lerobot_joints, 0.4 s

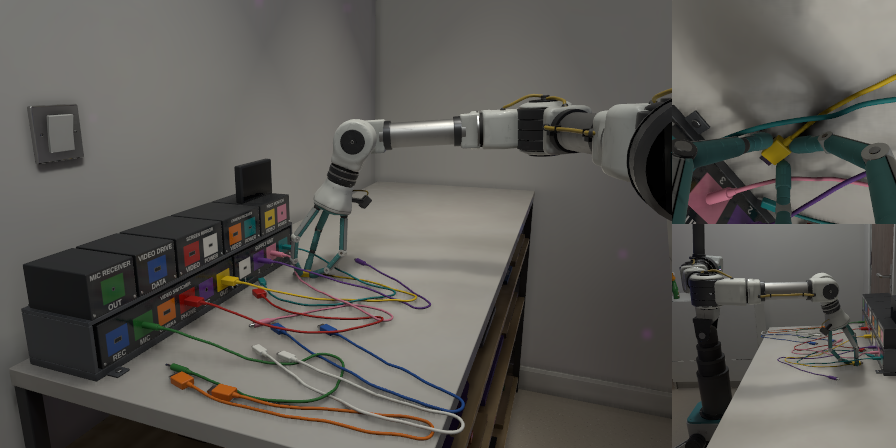R joints 97 69 -93 81 -89 66 76, 665 -424 12, 34 8 -94, -43 90 -8, 20, tips 0 -19 199, 10 7 197, -16 8 200. Torso joints 248. Base. Camera 199 548 393, 37 -89 -25, -93 -38 -1
{"j1.pos": 97.0, "j2.pos": 69.2, "j3.pos": -93.2, "j4.pos": 81.3, "j5.pos": -89.4, "j6.pos": 66.1, "j7.pos": 75.6, "grip.pos": 11, "thumb_x.pos": 0.0, "thumb_y.pos": -19.1, "thumb_z.pos": 199.5, "index_x.pos": 9.9, "index_y.pos": 7.0, "index_z.pos": 196.9, "middle_x.pos": -15.8, "middle_y.pos": 8.4, "middle_z.pos": 199.5, "t1.pos": 247.6, "forward.pos": 0.0, "left.pos": 0.0, "turn_left.pos": 0.0}

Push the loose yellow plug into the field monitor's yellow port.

{"j1.pos": 96.5, "j2.pos": 69.1, "j3.pos": -93.4, "j4.pos": 81.1, "j5.pos": -89.5, "j6.pos": 65.5, "j7.pos": 75.5, "grip.pos": 0, "thumb_x.pos": 0.0, "thumb_y.pos": -4.5, "thumb_z.pos": 194.6, "index_x.pos": -2.3, "index_y.pos": -1.0, "index_z.pos": 193.0, "middle_x.pos": 2.7, "middle_y.pos": -1.2, "middle_z.pos": 192.9, "t1.pos": 247.2, "forward.pos": 0.0, "left.pos": 0.0, "turn_left.pos": 0.0}
